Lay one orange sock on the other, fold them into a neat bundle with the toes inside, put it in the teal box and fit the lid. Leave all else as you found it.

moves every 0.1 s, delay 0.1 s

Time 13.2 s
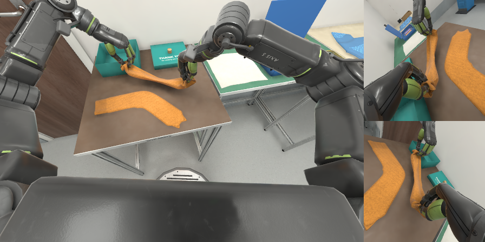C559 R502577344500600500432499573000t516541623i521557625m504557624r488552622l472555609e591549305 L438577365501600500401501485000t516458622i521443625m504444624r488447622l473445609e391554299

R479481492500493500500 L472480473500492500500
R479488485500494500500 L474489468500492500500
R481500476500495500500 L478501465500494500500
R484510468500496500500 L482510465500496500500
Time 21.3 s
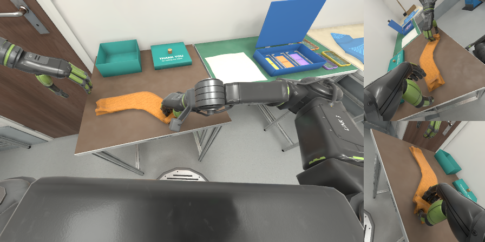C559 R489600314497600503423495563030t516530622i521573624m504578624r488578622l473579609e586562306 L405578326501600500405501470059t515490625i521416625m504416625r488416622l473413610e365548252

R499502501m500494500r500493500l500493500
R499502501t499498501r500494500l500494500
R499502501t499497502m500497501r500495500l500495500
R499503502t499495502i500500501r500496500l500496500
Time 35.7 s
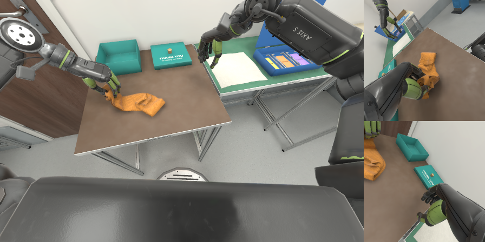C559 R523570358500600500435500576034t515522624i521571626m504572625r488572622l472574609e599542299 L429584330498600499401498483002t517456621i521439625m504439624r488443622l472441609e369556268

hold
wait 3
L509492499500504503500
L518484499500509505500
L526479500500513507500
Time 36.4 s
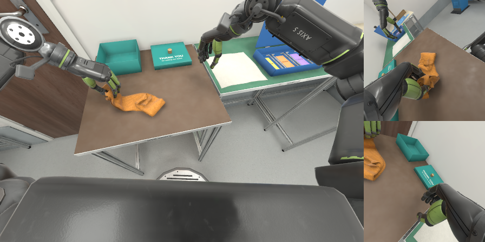C559 R523570358500600500435500576034t515522624i521571626m504572625r488572622l472574609e600542299 L431583330497600499401497486002t517456621i521439625m504439624r488443622l472441609e370557270

L530480500500515508500
L533487499500516509500
L534495498500516509500i499513496l500501500
L534503498501516509500e526497532
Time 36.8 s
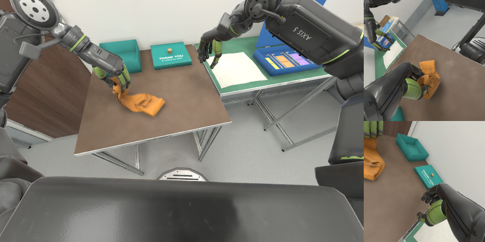C559 R523570358500600500435500576034t515522624i521571626m504572625r488572622l472574609e599542299 L442576330486599501401486507002t517456621i521439625m504440624r488443622l472441609e379557286

L533508498502516509500
L529510498502514508500t500485494r500501500
L524511499502511506500
L518513499502509504500
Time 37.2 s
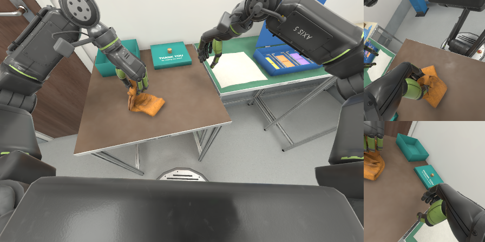C559 R522569358500600500435500576034t515522624i521571626m504572625r488572622l472574609e599542299 L455579330474596508408472528002t517456621i521439625m504440624r488443622l472442609e390556298

L515514498501507503500i499514495
L512513498501506502500t500485493m501505499l500501500
L510510498501505501500
L507505498500503499500t500486494i500513496m500504499
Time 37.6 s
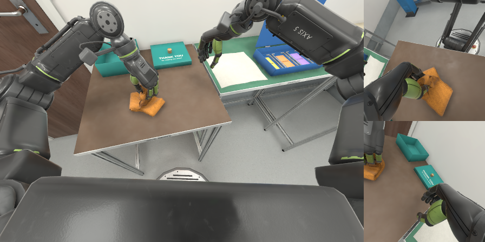C559 R522569358500600500435500576034t515522624i521571626m504572625r488572622l472574609e599542299 L461585330470594513414467538002t517456622i520439625m504440624r488444622l472442609e396558303

L505501498499501497500t500487495r500501500
L504500498498500496500t499492497i500510497m500503499r500499500l500499500
L503500498498500496500t498504501i500503499m500499500r500495500l500494500
L503499498498500495500t498512502i500498499m500496500r500492500l500493500
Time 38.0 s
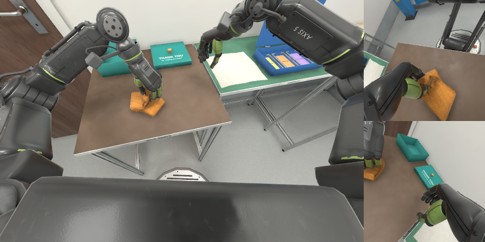C559 R522569358500600500435500576034t515522624i521571626m504572625r488572622l472574609e599542299 L464586329473595513414470541002t518456622i521439626m504440625r488444622l472442609e397559303

L503498497498500495500t498515502i501496500m500495501r500492500l500493500
L503499497498499495500t498516501i501492500m500493500r500493500l500493500
L504499498498499495500t499509500i500495500m500496500r500495500l500494500
L504498498498500495500t500506500i500494500m500495500r500494500l500493500
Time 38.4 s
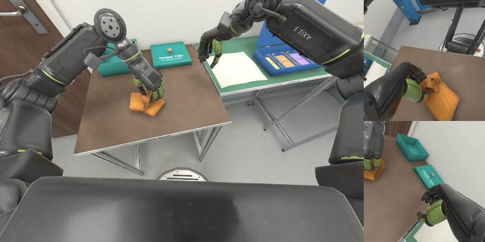C559 R523569358500600500435500576034t515522624i521571626m504572625r488572622l472574609e599542299 L466586328480597509412478541021t515471624i521435625m504435625r488435622l472434609e396561302

L503497498498500495500t500503500m500496500r500495500l500495500
L503494497496500493500
L503489497495500490500
L501484499494500487500
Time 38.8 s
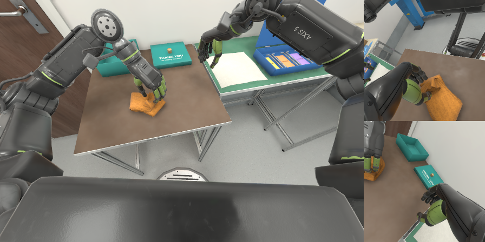C559 R523569358500600500435500576034t515522624i521571626m504572625r488572622l472574609e599542299 L468585328488599505410487542033t515477624i521429625m504429625r488429622l472427609e395563301

L497482501494498485500t500496500i500504500m500504500r500504500l500503500
L487486505495493486500t501493499i500503499m500501500
L478493510495489488500t500495500i500504500m500504500r500504500l500504500
L475499511496488489500t500496500i500504500m500505500r500505500l500506500
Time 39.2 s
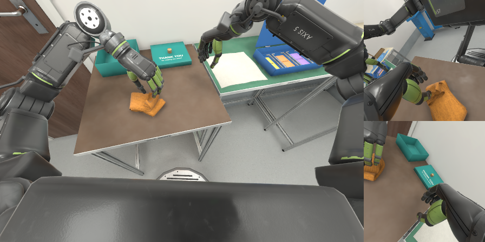C559 R522569358500600500435500576034t515522624i521571626m504572625r488572622l472574609e599542299 L466579328508600497408509538028t515474624i521432625m504431625r488431622l472429609e391565297

L475501510497490490500r500505500e481502479
L478503507498494491500t500497500i500505500m500505500r500505500l501506500e485502482
L482505505498497492500t500497500i500504500m500504500r500504500
L485506503498499492500t500497500
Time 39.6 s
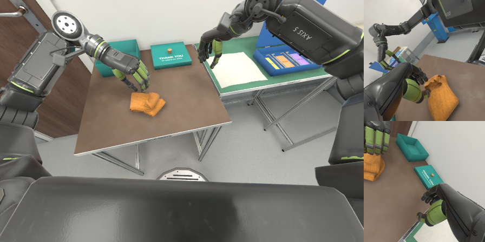C559 R523570358500600500435500576034t515522624i521571626m504572625r488572622l472574609e599542299 L457580333524597494406525524019t515470624i521436625m504437625r488437622l472435609e383567288

L486504503498499493500t500496499i500502499
L491502501499500496500t501488497i499506498m500503499
Lt500498500i500501500m500501500
Lt501492497i500504499m500503499
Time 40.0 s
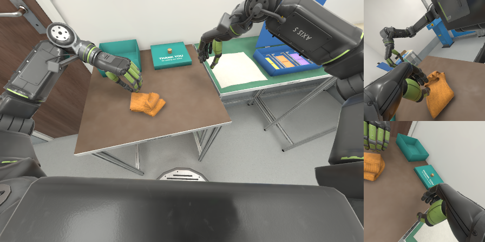C559 R523570358500600500435500576034t515522624i521571626m504572625r488572622l472574609e599542299 L452582334534594492409535522009t515464623i521441624m504440625r488439622l473438609e381569285

Lt499506501i500496501m500499500
L501501500t499505502i500498501m500499501
L498508503m500498501
L496516507
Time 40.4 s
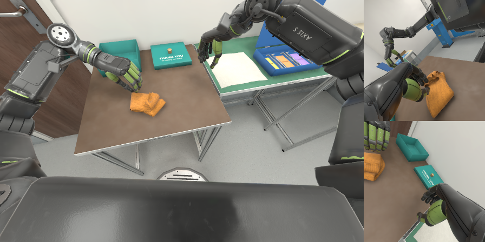C559 R523570358500600500435500576034t515522624i521571626m504572625r488572622l472574609e599542299 L451583335534594492409535522010t515465624i521440625m504440625r488439622l473438609e381569285

L496520506
L498521503
L499521501
L500521499t500502500i500498500m500498500r500498500l500498500
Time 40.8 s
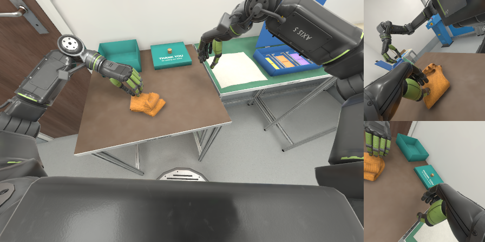C559 R523570358500600500435500576034t515522624i521571626m504572625r488572622l472574609e599542299 L450591337534594492409535522012t515466625i521440625m504440625r488439622l473438609e382572284

L501516499
L502510499500500501500t500505500i500496500m500496500r500496500l500495500
L503505498500500502500t501507500
L505503498501500502500t501511501i500495500m500495500r500495500l500495500
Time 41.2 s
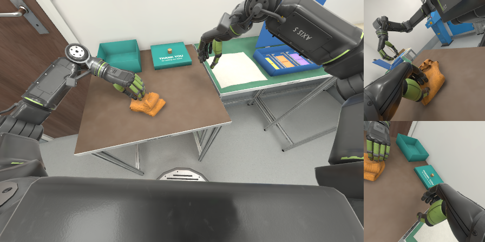C559 R523570358500600500435500576034t515522624i521571626m504572625r488572622l472574609e599542299 L450597337534594492409534522013t515465623i521437625m504437625r488436622l473434610e383575284

L505503498501500502500t501513501i500495500r500496500
L505503498500500502500t501515501i500493500m500495500r500494500l500495500
L505503498500500503500t500515501m500496500
L505503498t501518501i500494500m500494500r500494500l500494500
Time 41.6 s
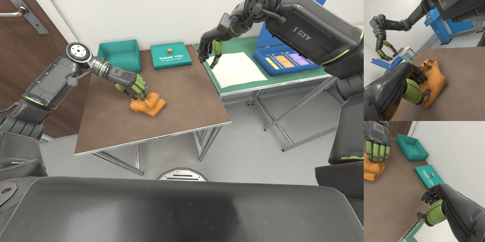C559 R523570358500600500435500576034t515522624i521571626m504572625r488572622l472574609e599542300 L451597337531595493408532522026t515472623i521431625m504431625r488430622l473428610e383574284

L504503497500500502500t500518502
L504503497500500503500t500519501i500495500m500495500r500495500l500495500
L503504498500500503500t500519501
L503504498500500502500t501521501i500495500m500494500r500495500l500495500
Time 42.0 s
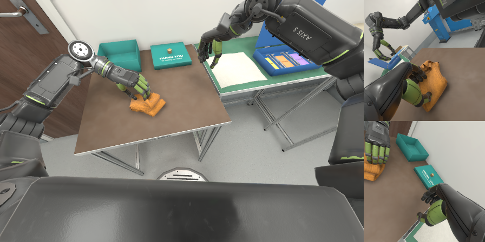C559 R522570358500600500435500576034t515522624i521571626m504572625r488572622l472574609e599542300 L453596337527596494407527523040t515480623i521425625m504426625r488424622l473422610e383574285

L503504498500500502500t501520501
L503505498500500503500t501522500i500494500m500494500r500494500l500494500
L503505498500500503500t501521499
L502506498499500502500t501522498i500495500m500495500r500495500l500496500
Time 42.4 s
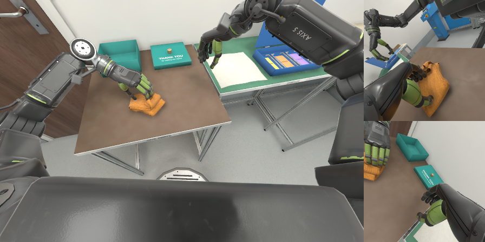C559 R522570358500600500435500576034t515522624i521571626m504572625r488572622l472574609e599542300 L455596336523597495406523523055t515490624i521419625m504419625r488419622l473416610e383573286

L502506498499500502500l500497500
L502506498500500502500t502517498i500495500m500494500r500495500l500496499
L502506498t502513498i500496500l500497499
L502506499499500500500t502512498i500494500m500494500r500494500l500495498
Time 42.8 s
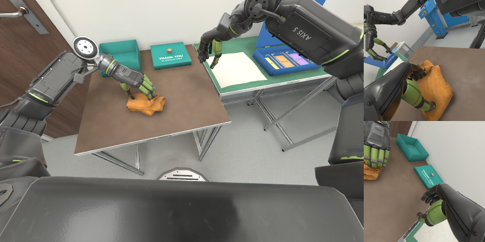C559 R522570358500600500435500576034t515522624i521571626m504572625r488572622l472574609e599542300 L456596336519598496405519523075t515504623i521414625m504413625r488413622l473412609e384572288

L502506499499500501500t502508498l500496499
L502505498t502507499i500494500m500495500r500495500l500495498
L503505497499500500500t502503499i500496500l500498499
L503505498500500500500t502502500i500495500m500495500r500495500l500496498
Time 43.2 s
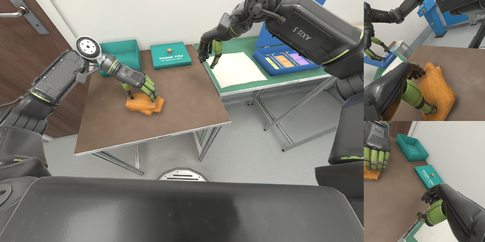C559 R522570358500600500435500576034t515522624i521571626m504572625r488572622l472574609e599542300 L457596335516599496404517523089t515511622i521407625m504407625r488407622l473407608e385572288

L503504498500500500500t502499500e500500500
L504503498t502499501i500495500m500495500r500495500l499493497e499498500
L504502498499500500500t502496501e500499500
L504499497t502494502
